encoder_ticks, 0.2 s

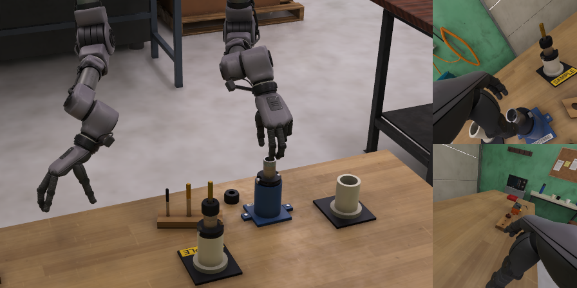R joints 10 -11 76 133 53 -97, 562 -152 125, 36 9 -93, 49 -86 10, 96, tips 15 -12 123, 26 105 124, 5 106 125, -16 106 122, -40 102 103. L joints -13 3 112 -15 -66 29, 402 329 206, 0 1 -100, -90 -44 -1, 60, tips 15 -9 125, 24 -84 125, 5 -84 125, -11 -40 66, -27 -38 59. Torso joints 743. Camera 2002 294 1112, -87 -5 -49, -6 100 0
2160,1924,2912,3558,2645,945,96,15,-12,123,26,105,124,5,106,125,-16,106,122,-40,102,103,1902,2081,3321,1878,1298,2381,60,15,-9,125,24,-84,125,5,-84,125,-11,-40,66,-27,-38,59,743

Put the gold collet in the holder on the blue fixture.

2160,1923,2912,3558,2646,945,96,15,-12,123,26,105,124,5,106,125,-16,106,122,-40,102,103,1833,2121,3401,1936,1307,2303,56,15,-10,125,24,-83,125,5,-82,125,-11,-40,65,-27,-38,59,743
